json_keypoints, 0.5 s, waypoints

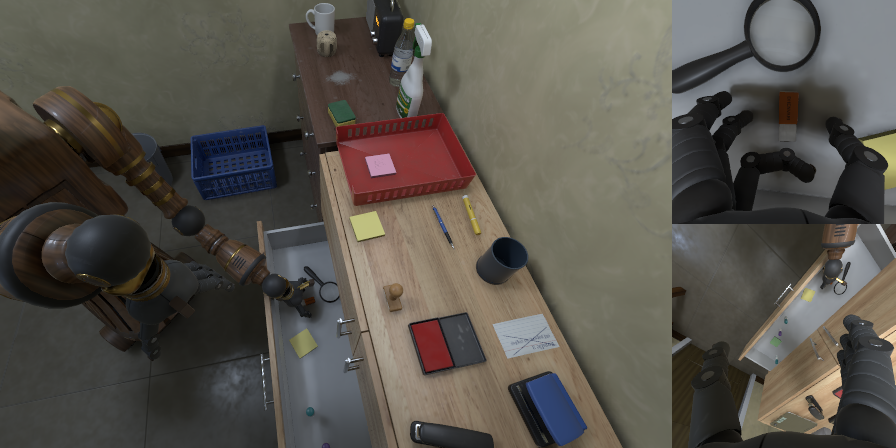R 653 31 708, 0 0 -100, 0 100 0, 126, tips 0 -75 145, 23 74 147, 0 74 147, -23 74 147. L 630 318 21, 24 29 -93, 77 -64 0, 87, tips 0 60 145, 23 -66 146, 0 -45 150, -23 22 97. Camera 940 26 1271, -27 44 -86, 83 55 2
{"right": {"points": [652.6, 30.7, 828.2, 652.6, -42.4, 708.2, 652.5, 103.7, 708.2], "thumb": [0.0, -75.3, 145.1], "index": [23.0, 73.6, 146.7], "middle": [0.0, 73.6, 146.7], "ring": [-23.0, 73.6, 146.7]}, "left": {"points": [601.7, 283.8, 132.1, 671.3, 283.9, 20.7, 589.6, 352.7, 20.9], "thumb": [0.0, 59.7, 144.7], "index": [23.0, -65.6, 146.3], "middle": [0.0, -44.8, 149.6], "ring": [-23.0, 21.7, 97.5]}}

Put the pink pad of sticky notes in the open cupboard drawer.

{"right": {"points": [652.8, 30.8, 828.1, 652.8, -42.3, 708.1, 652.6, 103.8, 708.0]}, "left": {"points": [601.6, 283.9, 131.8, 674.1, 281.5, 20.5, 586.7, 355.1, 20.6], "thumb": [0.0, 52.7, 144.8], "index": [23.0, -65.3, 146.0], "middle": [0.0, -59.1, 146.2], "ring": [-23.0, 21.6, 98.3]}}
